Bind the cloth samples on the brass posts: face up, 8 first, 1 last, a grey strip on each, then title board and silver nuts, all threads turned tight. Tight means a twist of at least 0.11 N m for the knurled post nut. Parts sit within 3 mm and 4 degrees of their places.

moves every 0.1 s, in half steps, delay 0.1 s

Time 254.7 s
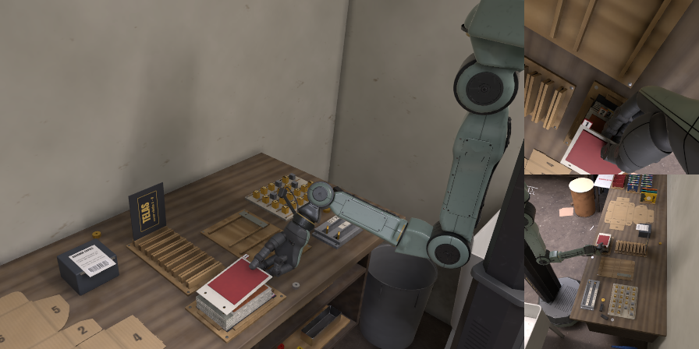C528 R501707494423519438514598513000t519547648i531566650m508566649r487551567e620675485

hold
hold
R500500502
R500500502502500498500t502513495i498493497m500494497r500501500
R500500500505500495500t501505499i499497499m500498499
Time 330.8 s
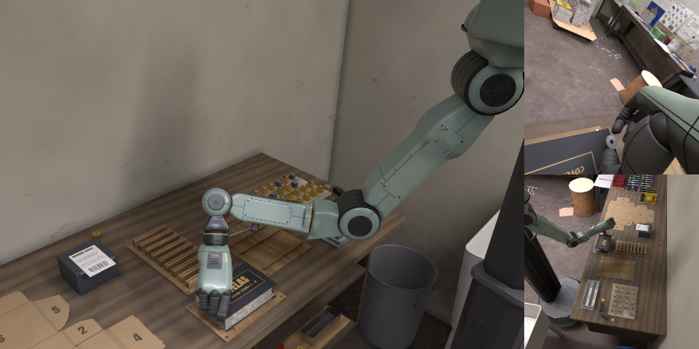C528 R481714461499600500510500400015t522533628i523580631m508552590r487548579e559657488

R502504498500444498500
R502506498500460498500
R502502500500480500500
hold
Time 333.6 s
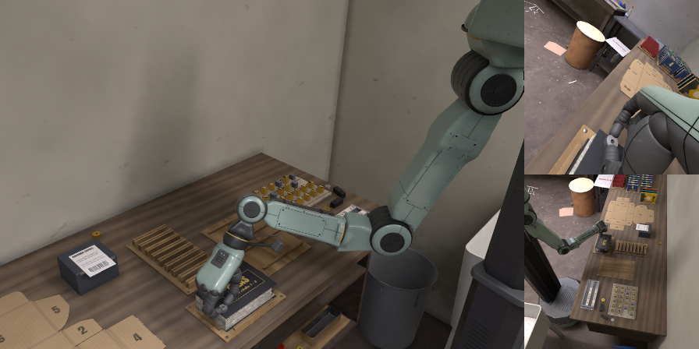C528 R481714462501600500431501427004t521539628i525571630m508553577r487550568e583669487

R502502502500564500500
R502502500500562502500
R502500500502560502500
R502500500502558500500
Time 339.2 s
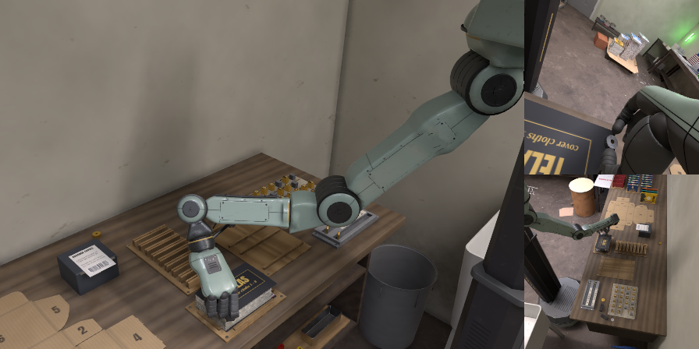C528 R481715461500600499551499414015t523532628i523580630m508553589r487549579e546647486

R500500500500500500500
hold
Rt499502500i500498500
Rt500505500i501495500
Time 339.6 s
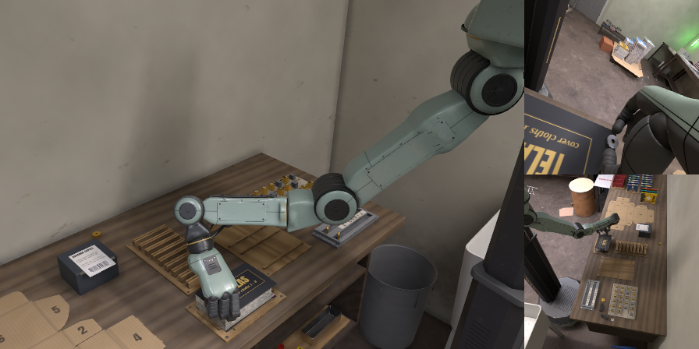C528 R481715461500600500554500416015t523532628i523580630m508553589r487549579e545646485

hold
Ri500495500
Ri500495500
hold
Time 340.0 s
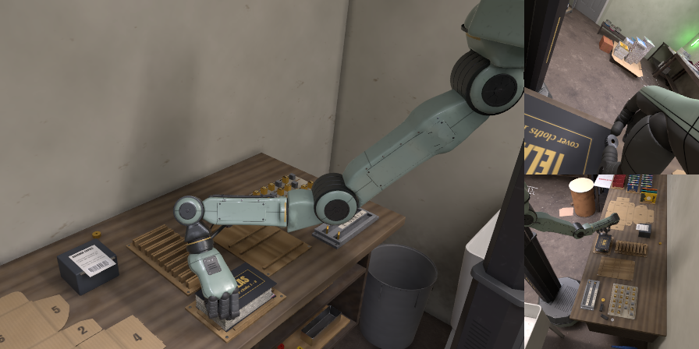C528 R481715461500600500554500416008t523537628i524575630m508553589r487549579e545646485

Rt500496500i501495500
Rt500500499i500498499
Rt500505498i501495497m500500497r500500497
Rt501510496i502492495m500500496r500500496
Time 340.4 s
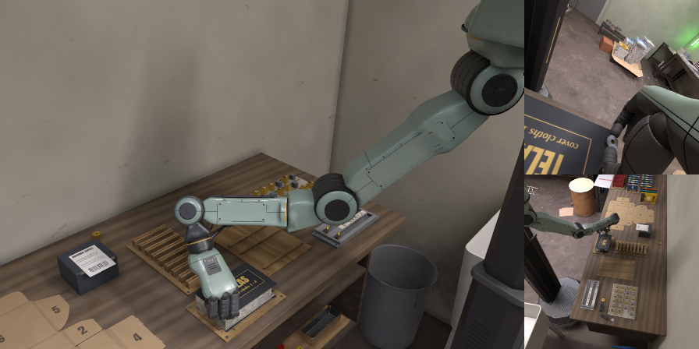C528 R481715461500600500554500416007t522536628i524572631m508553589r487549579e545646485

hold
Rt501509497i502491496m500500496r500500497
R502498502500508500500i501490496m500500496r500500497
R500500502500538500500t500505499i500493497m500500496r500500497
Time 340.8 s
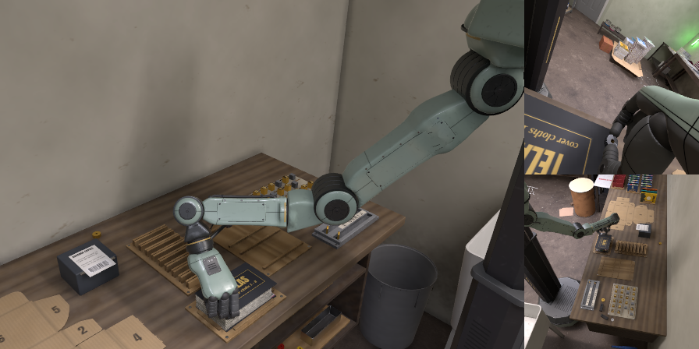C528 R481715461500600500553500415004t523539627i525571630m508553584r487549575e545646485

R500500502500566500500t500502500i500496498m500500496r500501497
R500500504500578502500t500503499i501495498m500500496r500501497
R500502504500580500500t500504498i501494497r500501497
R500502504500582500500t501506498i501493497m500501497r500501497
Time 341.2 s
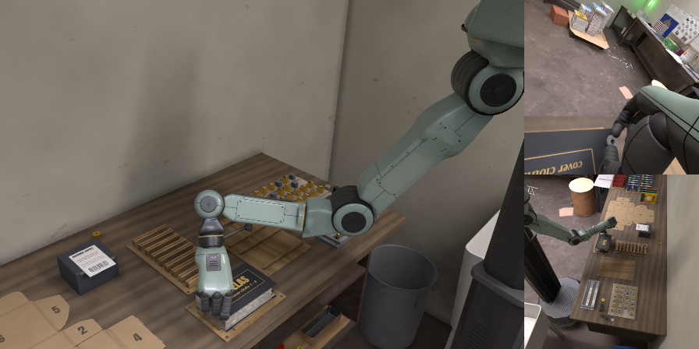C528 R481714461500600500507500400005t522538628i524571631m508553579r487550571e557656488

R500502504500582502500i501492496
R502502504500582502500t502508497i502491495m500501498r500501498
R502502504500580500500i502490495r500501499
R502502502500576500500t501508497
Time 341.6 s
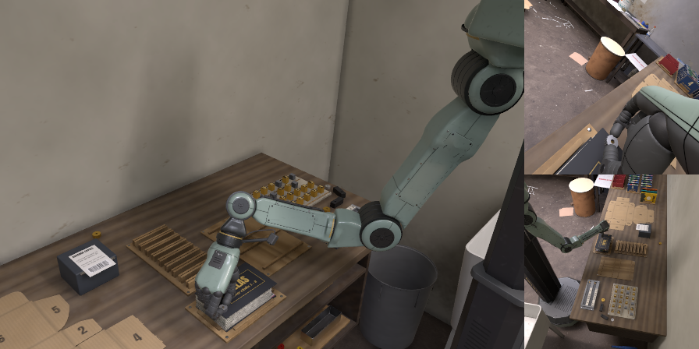C528 R481714462501600500448500414005t522539628i524571631m508554576r487551568e575666488

R502500502500572502500
R504500502502568502500
R502502502502564502500
R502502500500562502500
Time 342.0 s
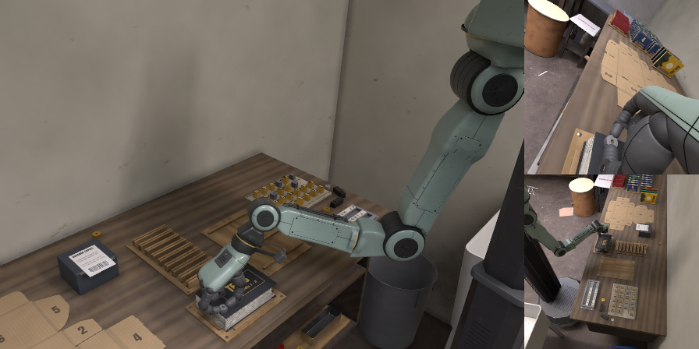C528 R481714462501600500412500453005t522539628i524571631m508554576r487551568e589671485

R502500500500560500500
R502500500502558500500
R502502500502560500500
R502502500500562500500
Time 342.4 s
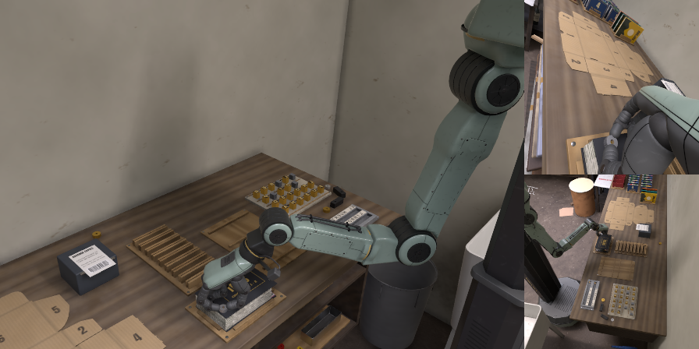C528 R482714463500600500400500496005t522539628i524571631m508554576r487551568e595672483

R502500500500562500500
R502500498502562500500
R502500498502564500500
R502500498500568498500
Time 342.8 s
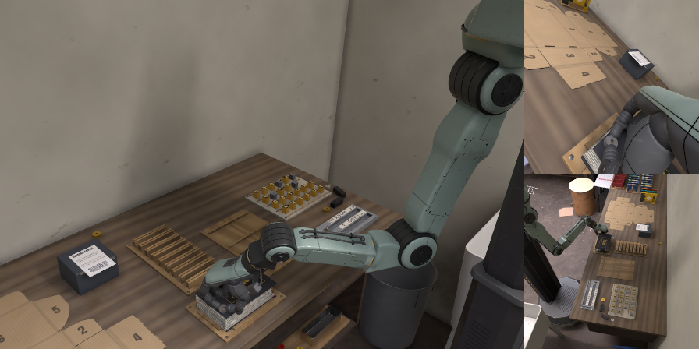C528 R482714463500600500410500543005t522539628i524571631m508554576r487551568e593672480

R502500498500574498500
R502500498502576498500
R502500496502578498500
R502500496500580498500
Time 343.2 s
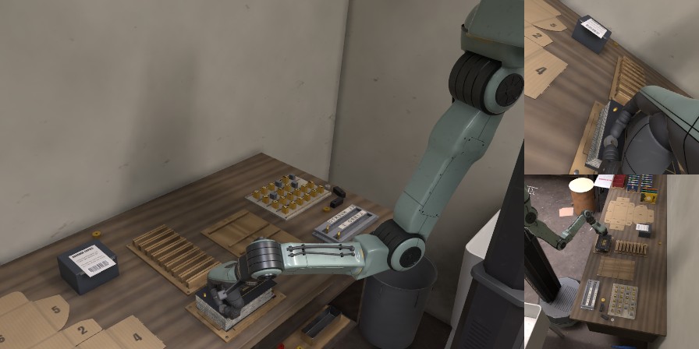C528 R483715463500600500446500584005t522539628i524571631m508554576r487551568e584668473

R500500496500580498500
R500500496500564498500
R500500498500534498500
hold
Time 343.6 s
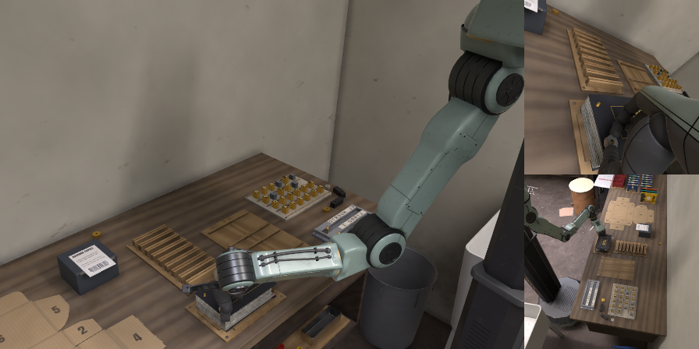C528 R483714462499600500495499600005t522539628i524571631m508554576r487551568e569661466

hold
R500500500498498498500t501505498i501493496
R500500500500496500500t500502499i500497499
R500498500500494500500t499500500i500501500
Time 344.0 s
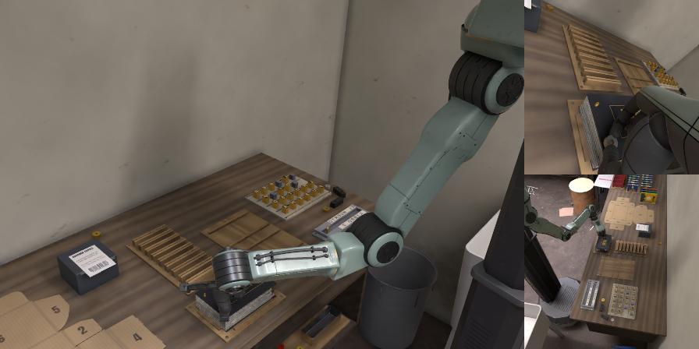C528 R483714462500600500496500600005t522539628i524571631m508554576r487551568e568660465

R500496500500494500500t500499500
R500496500500496500500i500501500
R500494500500490500500t500499500
R500496500500466500500t500497500i500503500
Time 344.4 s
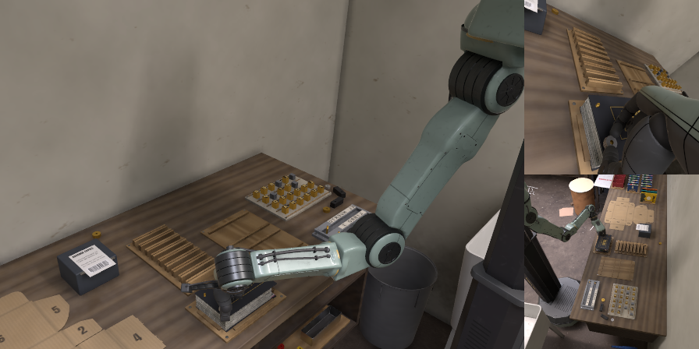C528 R483714462500600500491500600007t522537628i524573631m508554576r487551568e569660466

R500500502500440500500t500494500i499508499m500499503r500499503
R500500504500426500500m500498508r500499506
R500500504500424500500t500498501m500498509r500499506
R500500502498424500500i500501500m500499508r500499507
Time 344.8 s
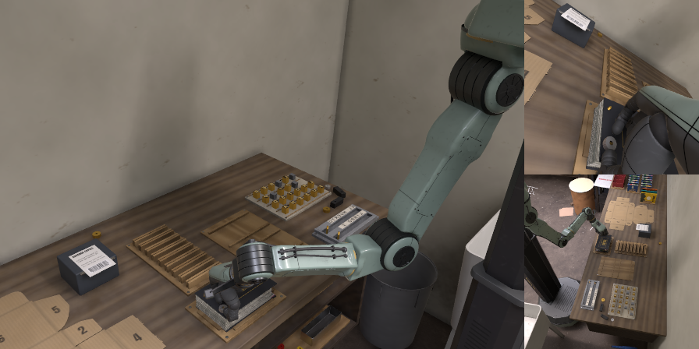C528 R483713462501600500448500586015t522532628i523580630m508552581r487550572e579666470

R498500500498426502500m500500506r500499506
R498500502500428502500r500499505
R498500502500430502500
R498500500498434502500m500501501
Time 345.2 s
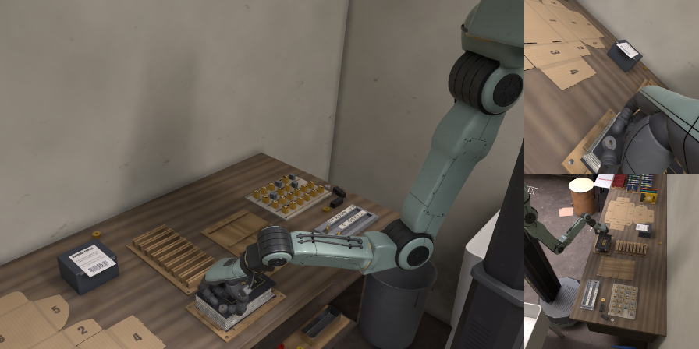C528 R482713463501600501411500545015t522532629i523580630m508552589r487549579e590671478

R498500500498436502500
R498500500498438500500
R498502500498438500500
R496500500498440502500
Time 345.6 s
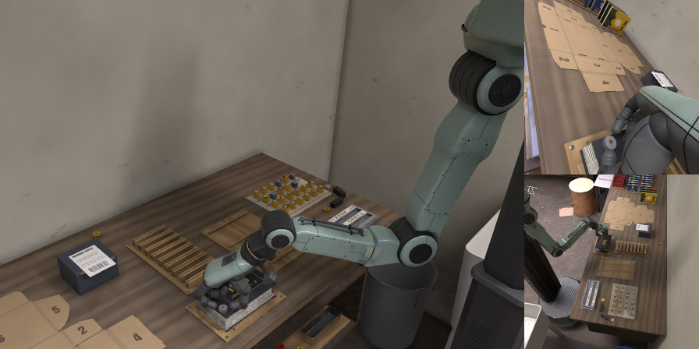C528 R482713462501600501400501499015t522532629i523580630m508553589r487549579e595672482

R498500500498440500500
R498500500500438500500
R498500500500436500500
R498500498498434500500
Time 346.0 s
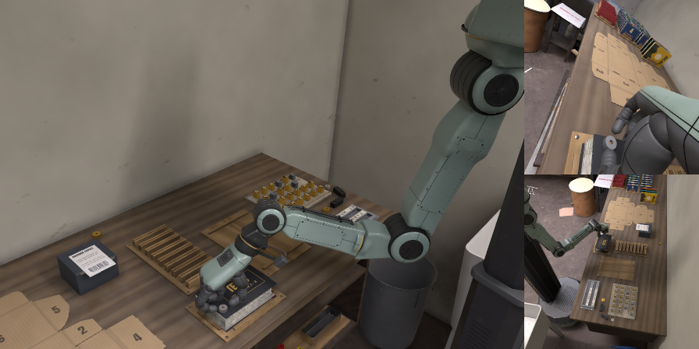C528 R481713462500600501412500453015t522532629i523580630m508553589r487549579e591672485

R498500498498432498500
R498500498500428498500
R498500498500426500500
R500500498498424498500
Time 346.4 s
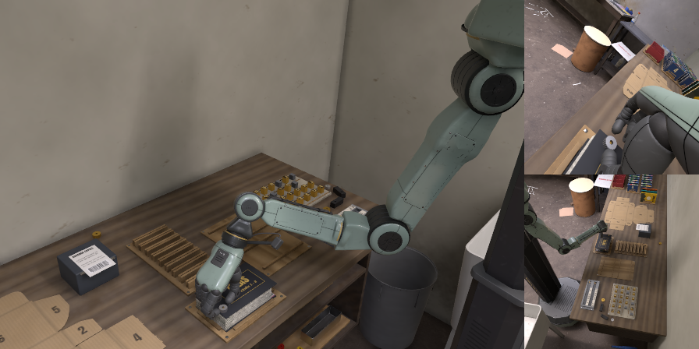C528 R481714462500600501447500415015t522532629i523580630m508553589r487549579e580668487

R500500498498430498500
R500502498500446498500
R500506498500466498500
R502504500500484498500
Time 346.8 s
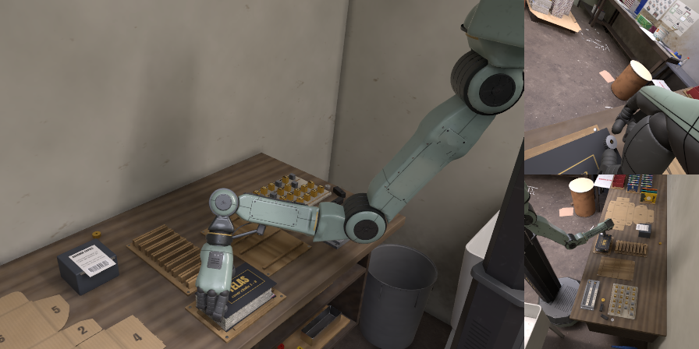C528 R481714461500600500491500400015t522532629i523580630m508553589r487549579e565661489

R502500500
R500498500500500500500
hold
Rt500503500i500497500
Rt500505500i500495500
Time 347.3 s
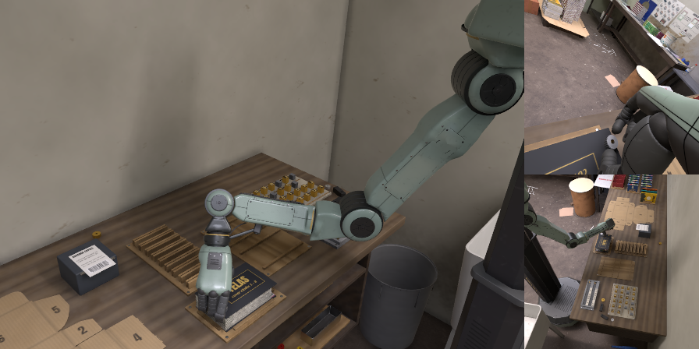C528 R481714461500600500495500400015t522532629i523580630m508553589r487549579e563660489

hold
Ri500495500
Rt500502500i500495500
Rt500500499i500495500
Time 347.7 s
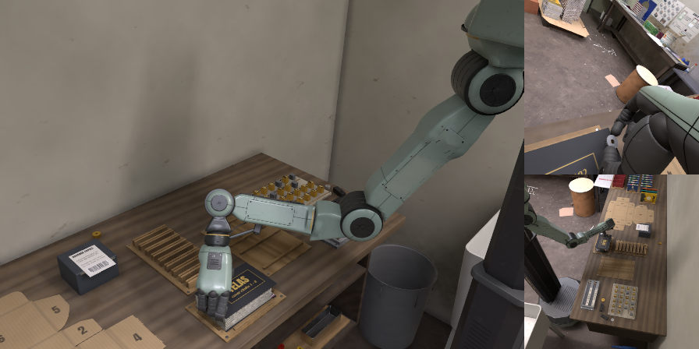C528 R481714461500600500495500400008t522537629i524574631m508553589r487549579e563660489

Rt500498500i500499500
Rt501501498i501497498m500500499r500500499
Rt501506497i501494496m500500496r500500496
Rt501509496i502491495
R500500502500512500500m500500496r500500496
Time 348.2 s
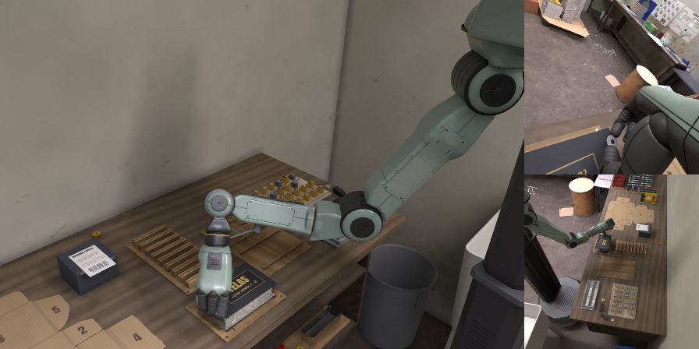C528 R481714461500600500495500400005t522538628i524571630m508553587r487549577e563660489

R500500502500544500500t501509497i502490496m500500496r500500497
R502500504500570500500t501506498i501493497m500500496r500500497
R502500504500580500500t500504499i500495498m500500496r500500497
R502500502500580502500t501505498i501493497m500500496r500501497
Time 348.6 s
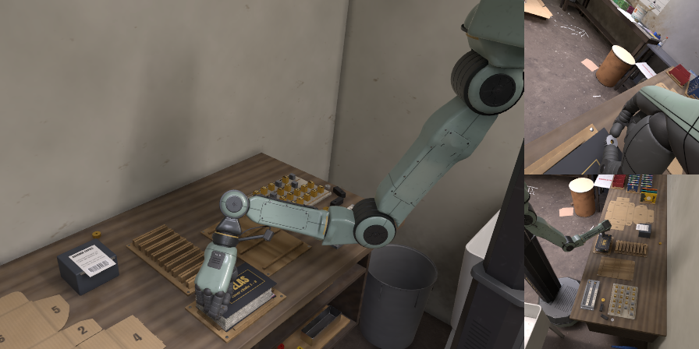C528 R481714461501600500466500406004t522539628i525571630m508553582r487549573e571664488

R502500502502574502500t501506498r500501497
R502500502500570500500t501508497i502491496m500500497r500501497
R502502502500566500500i502490495m500501497
R504502502502564502500t501509496r500501498
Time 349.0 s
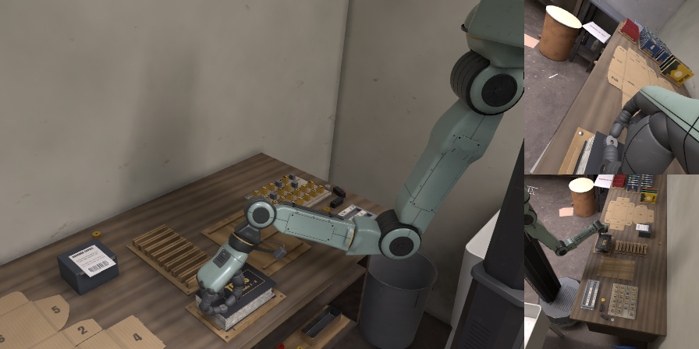C528 R481714462501600499417500444005t522538628i525571630m508553578r487550569e586670486

R504500502502562502500t501510496i501489495r499502499
R504502500500560500500
R502502500500560500500
R502502500502560500500
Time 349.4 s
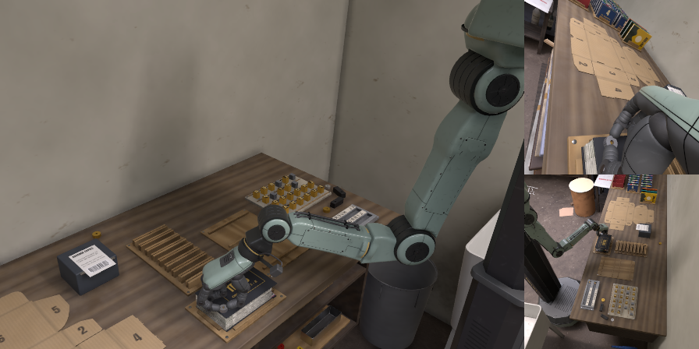C528 R482714463500600499401500487005t522538628i524571631m508554576r486552568e594672484

R502502500502560500500
R502502498500562500500
R502502498500564500500
R502502498502566498500
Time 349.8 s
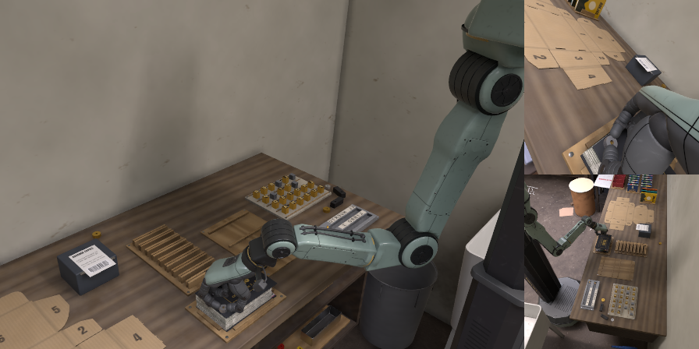C528 R482714463500600499404500528005t522538628i524571631m508554576r486552568e594672481

R502502498502570498500
R502502498500574498500
R502502496500576498500
R502502496500578498500
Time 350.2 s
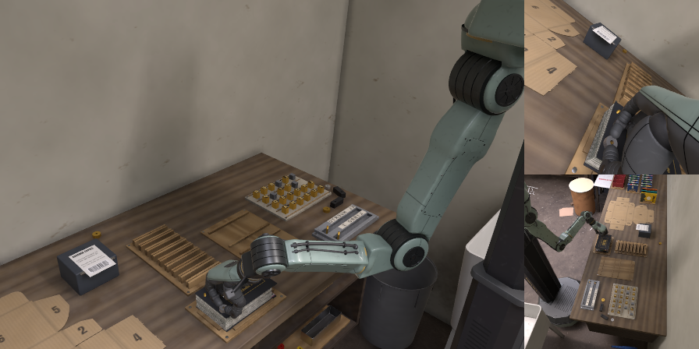C528 R483714463500600500437500578005t522538628i524571631m508554576r486552568e586669475

R502502496500580498500
R500500496500580498500
R500500496500560498500
hold
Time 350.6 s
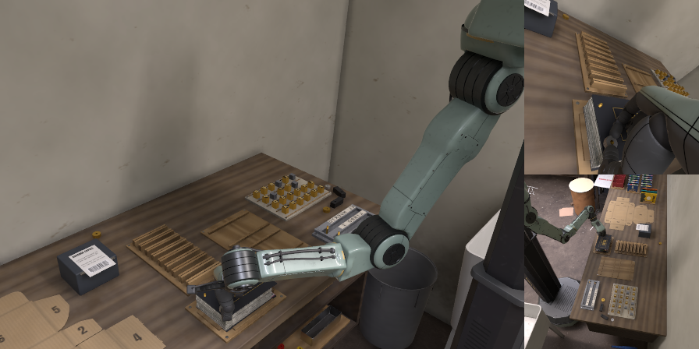C528 R483714462499600500490500599005t522538628i524571631m508554576r486552568e571662467

R500500498500506498500
hold
Rt501508497i502491495r500500499
R500500500498498498500t501504499i501496498
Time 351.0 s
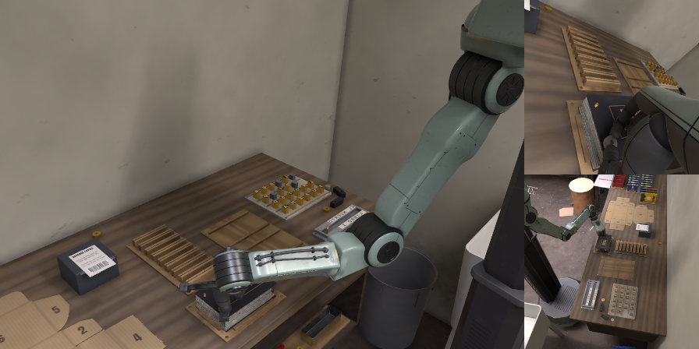C528 R483714462499600501497499600005t522538628i524571631m508554576r486552568e568660465

R500500500498496498500t499500500i500499500r500500501
R500500500500496500500t500499500i500501500r500500501
R500498500500496500500
R500498500500494500500t500499500i500501500
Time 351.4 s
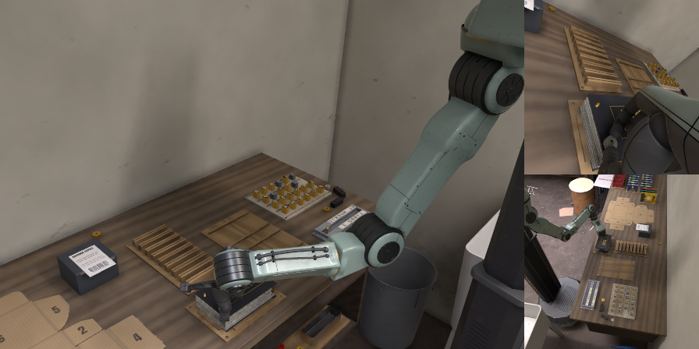C528 R483714462500600500494500600007t522537629i524572631m508554576r486552568e568660466

R500496500500494500500t500498500i500501500
R500496500500476500500t500495500i499506499m500500501r500499501
R500498502500446500500t500494500i499508499m500499506r500498505
R502500502500428500500t500497500i499506499m500500507r500499506
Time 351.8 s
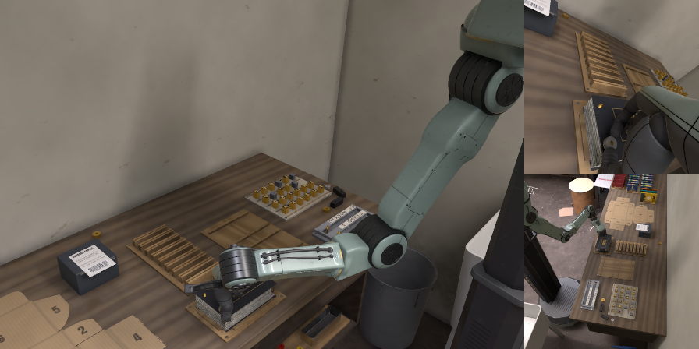C528 R483713462500600500485500599010t522535628i524574631m508554576r486552568e570662466

R500500504500424500500m500500507r500499506
R498500504500424502500t500501500m500500507r501499506
R498500502500424502500m500499506r501498505
R498500500500426502500
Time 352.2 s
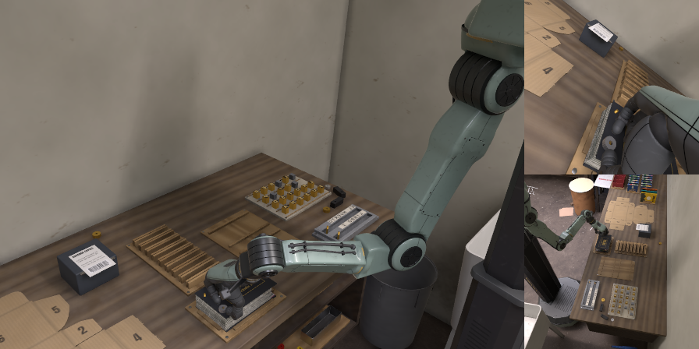C528 R483713463501600500429500571015t522532628i523580630m508553586r486549577e584669474

R498500500498428502500m500500502r500499502
R498500502498432500500
R498500502498436500500
R496500500498438502500
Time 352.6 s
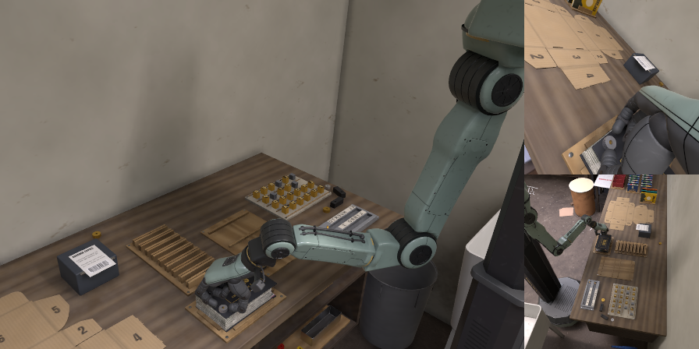C528 R482713463501600501403501525015t522532628i523580630m508553589r487548580e593672480

R496500500498440502500
R498500500498442500500
R500500500498444500500
R498504500500452502500
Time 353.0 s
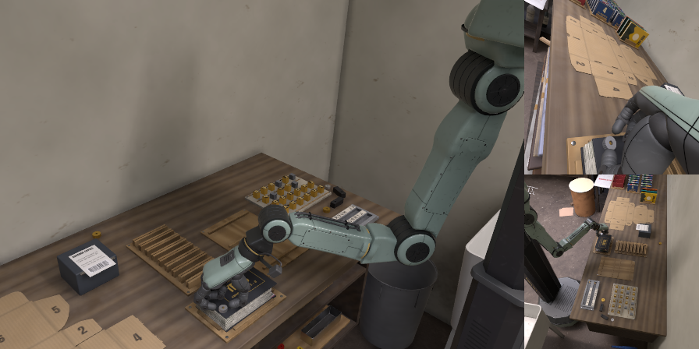C528 R482713462500600500402500480015t522532628i523580630m508553589r487548580e594672483

R498506500500464500500
R500504500498482500500
hold
R502500500500500500500
